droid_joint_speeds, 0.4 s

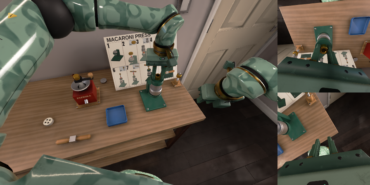R joints 83 53 -81 130 -150 105 35, 437 -196 1008, 35 3 -94, 12 -99 2, 26. L joints 111 6 -109 76 -99 93 -133, 506 2 1041, 0 0 -100, -16 99 0, 24. Torso joints 352. Base. Camera 135 14 1382, 61 12 -78, 19 -98 0

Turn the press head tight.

[0.00, 0.00, 0.00, 0.00, 0.00, 0.00, 0.00, 0.76, 0.02, -0.02, -0.04, 0.00, 0.04, -0.03, -0.93, 0.91, 0.000, 0.000, 0.000, 0.000]
